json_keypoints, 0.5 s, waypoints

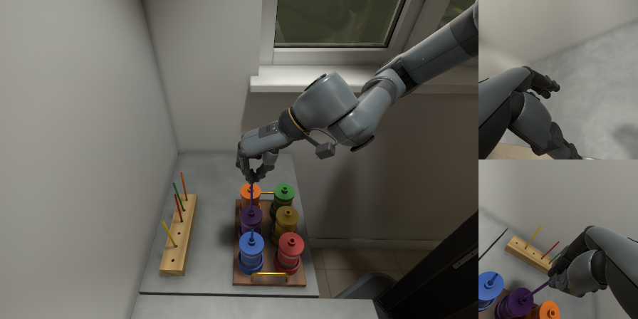R 453 -387 287, 5 -4 -100, 82 -57 7, 0, tips 17 41 124, 24 51 125, 6 51 125, -13 40 63. L 430 85 303, 0 0 -100, -100 0 0, 96, tips 17 13 122, 29 -106 123, 6 -107 125, -18 -107 121. Base. Camera 661 -81 686, -35 -64 -69, -87 49 -1
{"right": {"points": [446.7, -382.7, 406.9, 445.1, -381.5, 286.5, 461.4, -393.0, 287.8], "thumb": [16.5, 41.4, 123.8], "index": [23.9, 51.4, 124.6], "middle": [5.6, 51.3, 124.5], "ring": [-13.2, 40.2, 63.1]}, "left": {"points": [429.9, 84.6, 422.6, 371.8, 84.6, 302.6, 487.8, 84.6, 302.6], "thumb": [16.8, 12.6, 122.0], "index": [29.1, -106.0, 123.5], "middle": [5.6, -106.9, 124.6], "ring": [-18.0, -107.0, 121.0]}, "base": [0.0, 0.0, 0.000]}

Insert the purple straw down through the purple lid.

{"right": {"points": [443.3, -382.6, 347.7, 441.9, -381.4, 227.3, 458.2, -392.8, 228.7], "thumb": [16.7, 44.0, 123.1], "index": [24.0, 50.2, 124.2], "middle": [5.6, 49.8, 123.9], "ring": [-13.1, 40.2, 63.0]}, "base": [0.1, 0.0, 0.000]}
